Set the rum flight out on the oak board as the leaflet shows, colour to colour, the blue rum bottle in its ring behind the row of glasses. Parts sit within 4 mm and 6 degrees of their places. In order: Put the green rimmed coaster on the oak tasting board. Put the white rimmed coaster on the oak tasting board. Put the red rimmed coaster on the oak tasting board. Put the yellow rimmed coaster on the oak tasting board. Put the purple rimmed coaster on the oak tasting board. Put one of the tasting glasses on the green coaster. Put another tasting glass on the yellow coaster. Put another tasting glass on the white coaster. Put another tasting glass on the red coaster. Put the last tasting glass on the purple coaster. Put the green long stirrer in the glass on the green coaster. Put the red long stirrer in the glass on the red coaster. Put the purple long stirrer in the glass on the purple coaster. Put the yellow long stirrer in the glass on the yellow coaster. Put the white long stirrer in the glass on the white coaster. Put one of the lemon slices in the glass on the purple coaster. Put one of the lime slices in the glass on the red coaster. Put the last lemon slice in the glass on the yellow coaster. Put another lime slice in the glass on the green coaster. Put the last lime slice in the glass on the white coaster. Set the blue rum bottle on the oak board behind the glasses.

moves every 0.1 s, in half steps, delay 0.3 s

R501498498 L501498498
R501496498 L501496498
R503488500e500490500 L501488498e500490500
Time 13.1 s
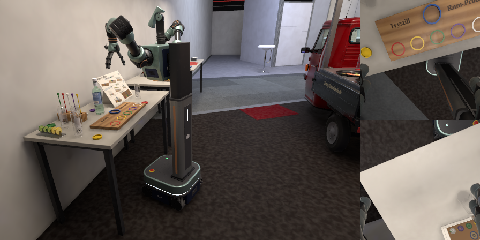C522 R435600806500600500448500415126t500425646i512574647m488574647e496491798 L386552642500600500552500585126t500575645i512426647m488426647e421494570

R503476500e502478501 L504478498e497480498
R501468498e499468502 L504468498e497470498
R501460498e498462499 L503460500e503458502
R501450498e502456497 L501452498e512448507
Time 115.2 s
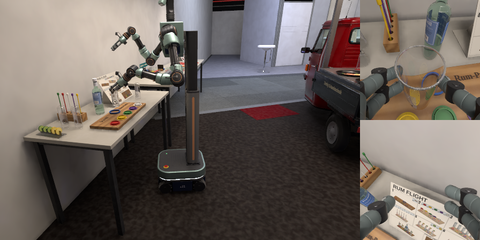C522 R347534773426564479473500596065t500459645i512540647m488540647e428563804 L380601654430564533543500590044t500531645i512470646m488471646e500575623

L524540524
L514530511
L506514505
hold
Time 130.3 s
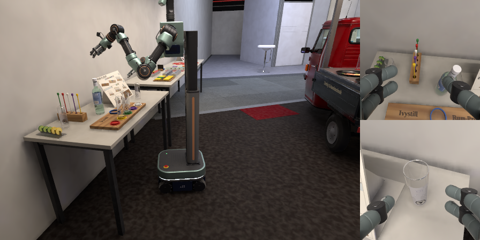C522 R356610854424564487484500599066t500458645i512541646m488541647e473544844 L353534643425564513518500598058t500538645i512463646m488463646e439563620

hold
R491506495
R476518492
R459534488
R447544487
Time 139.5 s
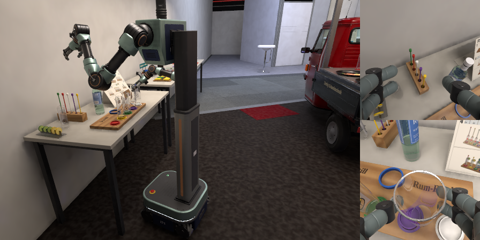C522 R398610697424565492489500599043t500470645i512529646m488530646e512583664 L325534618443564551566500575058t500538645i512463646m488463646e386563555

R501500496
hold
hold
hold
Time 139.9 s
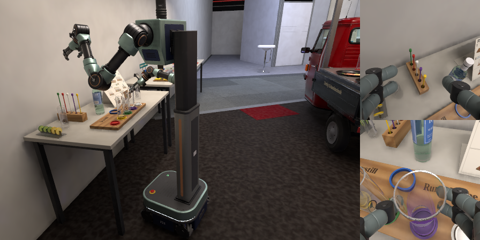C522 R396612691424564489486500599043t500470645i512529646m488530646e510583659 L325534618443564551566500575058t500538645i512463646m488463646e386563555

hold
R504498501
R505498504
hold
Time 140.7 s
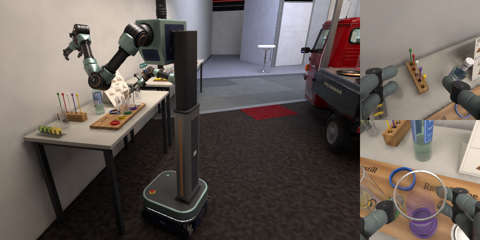C522 R396612691424564489486500599043t500470645i512529646m488530646e510583660 L325534618443564551566500575058t500538645i512463646m488463646e386563555

R503512502
R503510500
R503510500
R503508500
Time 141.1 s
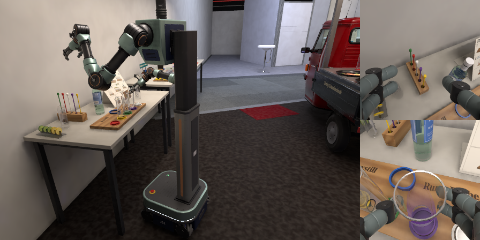C522 R396614692424564488486502599043t500470645i512529646m488530646e511583661 L325534618443564551566500575058t500538645i512463646m488463646e386563555

R503506500
hold
R503504500
hold
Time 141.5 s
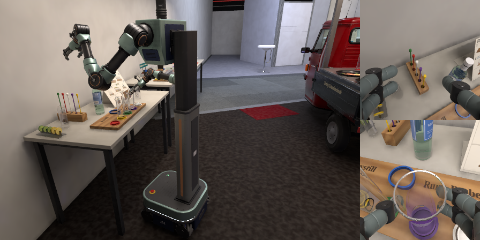C522 R396616692423563488486501599043t500470645i512529646m488530646e511583661 L325534618443564551566500575058t500538645i512463646m488463646e386563555

R503502500
R503492500500500500500
R503480500
R501472498
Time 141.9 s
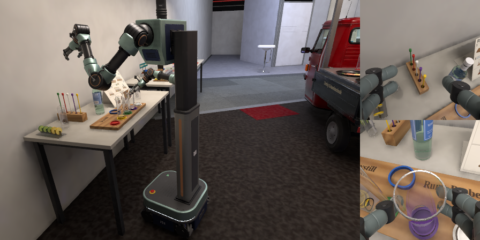C522 R396616692423563488486501599043t500470645i512529646m488530646e511583661 L325534618443564551566500575058t500538645i512463646m488463646e386563555

R500476497502500501500
R498488493503500500500
R495494491
R497498495501500498500
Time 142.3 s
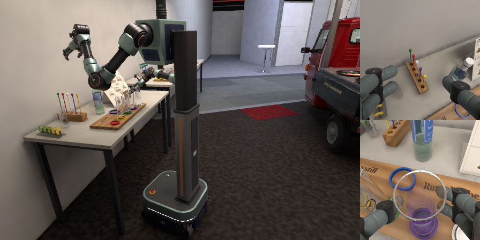C522 R396613692424563488486501599043t500470645i512529646m488530646e511583661 L325534618443564551566500575058t500538645i512463646m488463646e386563555

hold
R503498500
hold
R504498501
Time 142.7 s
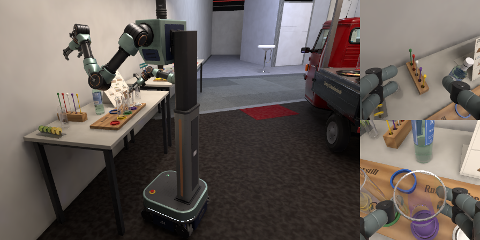C522 R395612690424564489486500599043t500470645i512529646m488530646e508583658 L325534618443564551566500575058t500538645i512463646m488463646e386563555

R506506505498500503500
R507516508495500503500
R508516506
R505512504499500502500
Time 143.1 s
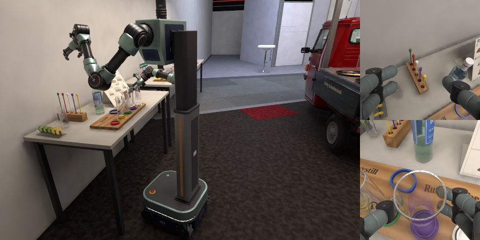C522 R395612691424564489486500599043t500470645i512529646m488530646e509583659 L325534618443564551566500575058t500538645i512463646m488463646e386563555

R503510500
R501510498
hold
R503508500
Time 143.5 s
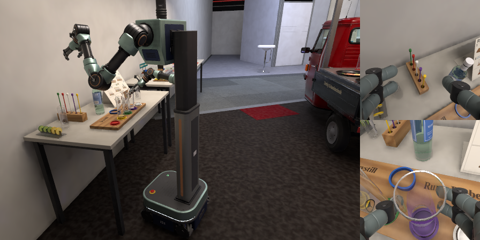C522 R396616692423563488486502599043t500470645i512529646m488530646e511583662 L325534618443564551566500575058t500538645i512463646m488463646e386563555

hold
hold
R503492500500500500500
R503478500
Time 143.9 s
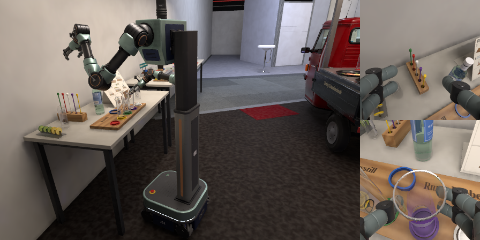C522 R395616692423562488486502599043t500470645i512529646m488530646e511583661 L325534618443564551566500575058t500538645i512463646m488463646e386563555

R500472497
R498476496503500500500
R496488492504500498500
R493494489502500497500
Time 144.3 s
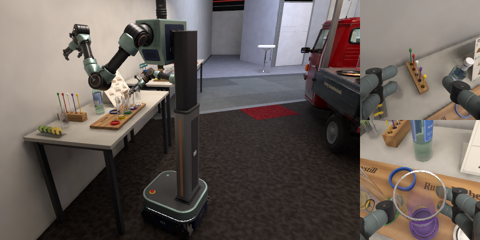C522 R395614692423562488486502599043t500470645i512529646m488530646e511583661 L325535618443564551566500575058t500538645i512463646m488463646e386563555

hold
hold
hold
hold
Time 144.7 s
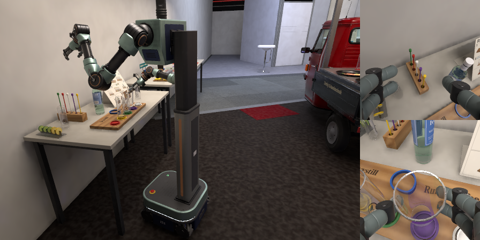C522 R394612690424564489486500599043t500470645i512529646m488530646e508583658 L325534618443564551566500575058t500538645i512463646m488463646e386563555

R506502502498500503500
R508506506494500508500
R509512507494500508500
R508514506496500505500
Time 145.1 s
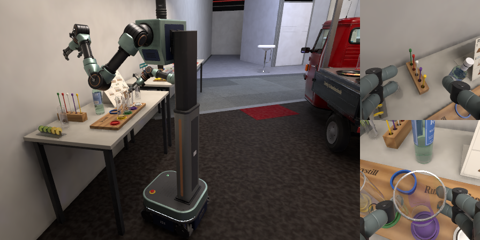C522 R394612690424564489486500599043t500470645i512529646m488530646e508583658 L325534618443564551566500575058t500538645i512463646m488463646e386563555

R505514504498500503500
R504512501
R503508500
R504510498
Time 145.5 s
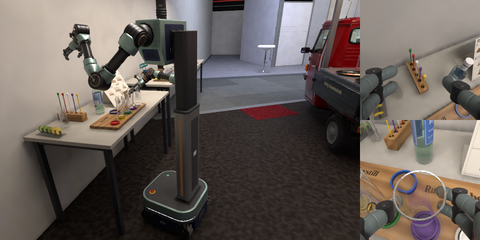C522 R395615692421560487486504599043t500470645i512529646m488530646e512583662 L325534618443564551566500575058t500538645i512463646m488463646e386563555

R503512500
hold
hold
Rt500508498i500494499m500493499
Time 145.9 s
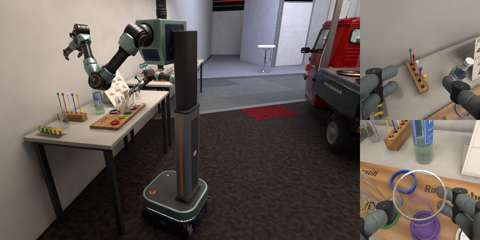C522 R395616692420559487486503599043t500470645i512529646m488530646e512583663 L326534618443564551566500575058t500538645i512463646m488463646e386563555

Rt500501500i500500501m500500501
Rt500499500i500502500m500502500
Rt500498500i500503500m500503500
R501504498t500496500i500504500m500504500
Rt500494500i500506500m500506500
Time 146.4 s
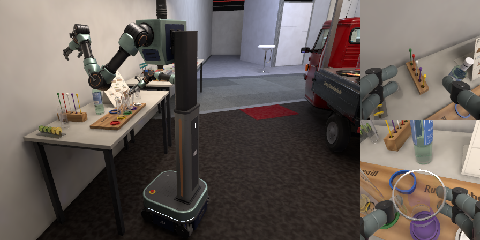C522 R395617692420559487486504599045t500468645i512530646m488531646e512583663 L325534618443564551566500575058t500538645i512463646m488463646e386563555

Rm500504500
Ri500504500
Rm500501500
hold
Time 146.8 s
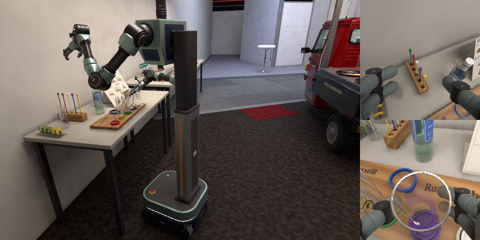C522 R395618692421560487486504599054t500464645i512534646m488536646e512583662 L325534618443564551566500575058t500538645i512463646m488463646e386563555

hold
hold
hold
hold
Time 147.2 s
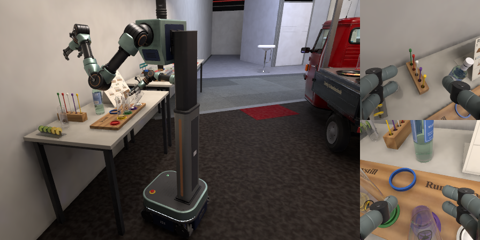C522 R395618692421560487486504599058t500462645i512537646m488537646e512583662 L325534618443564551566500575058t500538645i512463646m488463646e386563555

hold
hold
hold
hold
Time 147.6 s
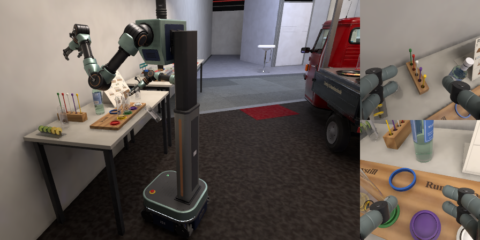C522 R395618692421560487486504599058t500462645i512537646m488537646e512583662 L325534618443564551566500575058t500538645i512463646m488463646e386563555

hold
hold
hold
hold
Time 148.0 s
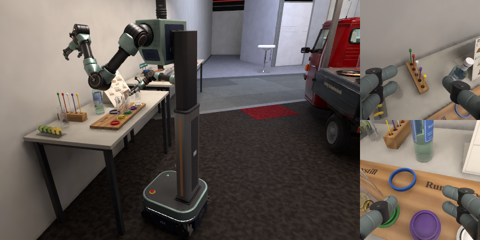C522 R395618692421560487486504599058t500462645i512537646m488537646e512583662 L325534618443564551566500575058t500538645i512463646m488463646e386563555

hold
hold
R512490501
R522482502
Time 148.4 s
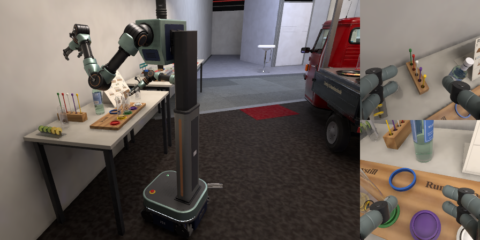C522 R395618692421560487486504599058t500462645i512537646m488537646e512583662 L325534618443564551566500575058t500538645i512463646m488463646e386563555

R529478502
R533476503
R536470506
R539468505t500496500i500505500m500504500
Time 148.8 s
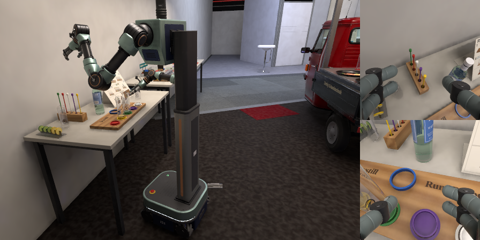C522 R398615692421560487486504599058t500462645i512537646m488537646e516582664 L325534618443564551566500575058t500538645i512463646m488463646e386563555

R538470507500502500500t500487500i500513500m500513500
R538474510501504496500t500479500i500521500m500521500
R539482515503508490500t500474500i500523500m500523500
R540492521504512485500t500476501i500525500m500525500
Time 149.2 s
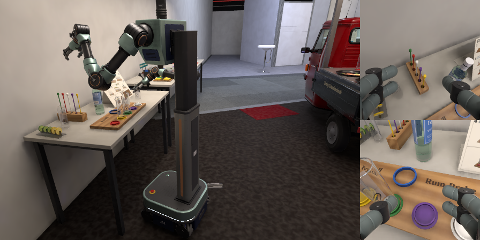C522 R405609693421560487486504599062t500460645i512539646m488539646e526579669 L325534618443564551566500575058t500538645i512463646m488463646e386563555

R543498529502516478500
R548500535503520474500i500511500m500511500
R553500536502522471500t500495499i500504500m500504500
R553502536501522470500t500497499
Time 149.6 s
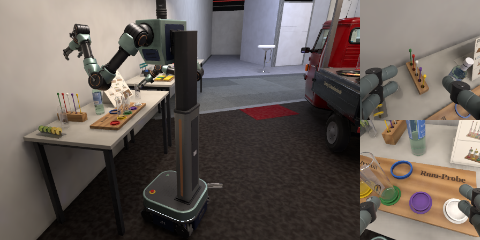C522 R414607697426567493494503600119t500431646i512567647m488567647e533575676 L325534618443564551566500575058t500538645i512463646m488463646e386563555

R552502538499522469500
R552502538499524469500
R550504534498522470500
R548506533497522472500
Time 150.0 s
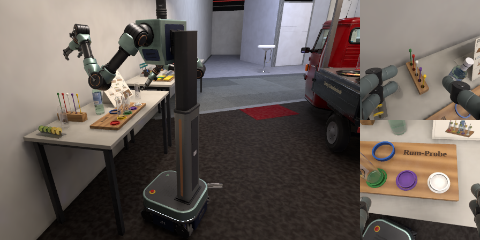C522 R425608705442581504510502599126t500425645i512574647m488574647e536572687 L325534618443564551566500575058t500538645i512463646m488463646e386563555

R552506528495522474500
R556508526493522474500
R554506522493518477500
R546504519493516479500
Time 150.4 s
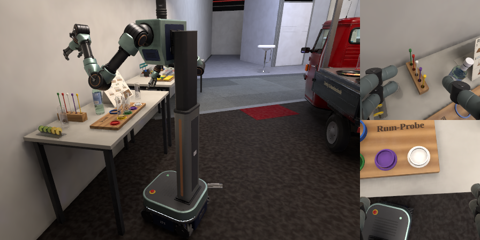C522 R436609713462592511528500596126t500424645i512574647m488574647e537567698 L325534618443564551566500575058t500538645i512463646m488463646e386563555

R533504513494512485500
R521502509496508492500
R513500503498504496500
hold
